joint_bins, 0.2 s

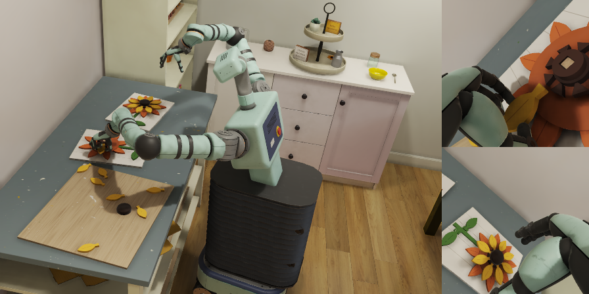R joints 147 68 -82 107 -118 108 -144, 516 -112 299, 0 0 -100, 100 0 0, 81, tips 13 -10 103, 18 89 104, 3 90 105. L joints 107 75 -87 102 -140 79 -125, 652 271 38, 1 1 -100, -95 -31 -1, 17, tips 14 -18 91, 14 -59 91, 5 -37 55. Torso joints 101. Base. Camera -250 1630 1173, 23 -80 -56, -94 -34 10

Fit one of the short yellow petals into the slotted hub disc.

128 128 128 128 128 128 128 255 128 128 128 128 128 128 128 128 128 127 121 129 121 129 124 125 7 128 128 128 128 128 128 128 128 128 128 128 128 128
